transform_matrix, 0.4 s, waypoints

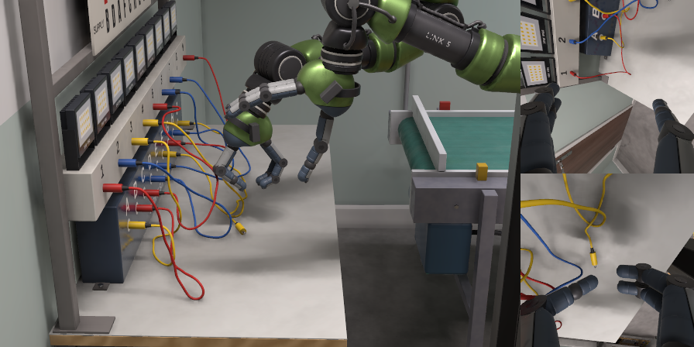R 436 11 82, -6 5 -100, -91 -40 3, 23, tips 0 -20 130, 12 20 131, -12 19 130. L 389 252 260, 71 7 -70, -70 -7 -71, 126, tips 0 75 145, 12 -74 147, -12 -74 147. Base. Camera 336 1356 645, 6 -93 -37, -100 -6 -2
right matrix: 0.399 -0.915 -0.061 0.436 -0.914 -0.403 0.053 0.011 -0.072 0.034 -0.997 0.082; gripper: 0.023; thumb: 0.000 -0.020 0.130; index: 0.012 0.020 0.131; middle: -0.012 0.019 0.130
left matrix: 0.100 -0.698 0.709 0.389 -0.995 -0.069 0.072 0.252 -0.001 -0.713 -0.701 0.260; gripper: 0.126; thumb: 0.000 0.075 0.145; index: 0.012 -0.074 0.147; middle: -0.012 -0.074 0.147
base: 0.000 0.000 0.000

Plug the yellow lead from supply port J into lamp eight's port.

right matrix: 0.397 -0.916 -0.062 0.443 -0.914 -0.401 0.057 0.013 -0.077 0.034 -0.996 0.066; middle: -0.012 0.020 0.130
left matrix: 0.100 -0.699 0.709 0.389 -0.995 -0.069 0.072 0.252 -0.001 -0.712 -0.702 0.260
base: 0.000 0.000 0.001
